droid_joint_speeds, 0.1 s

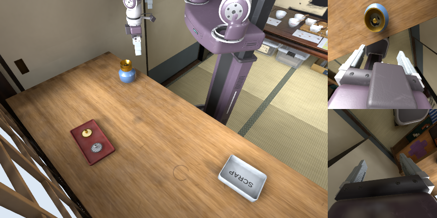R joints 45 4 39 106 0 31 -45, 285 -410 238, 0 0 -100, 0 100 0, 94. L joints -32 36 23 90 0 31 33, 412 -36 168, 0 0 -100, 0 -100 0, 94. Torso joints 781. Camera 489 857 694, -17 -64 -75, -97 22 2

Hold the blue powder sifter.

[-0.17, -0.36, 0.30, 0.31, -0.23, -1.11, -0.15, 0.00, 0.06, 0.00, -0.02, -0.02, 0.01, 0.04, -1.03, 0.00, 0.000]
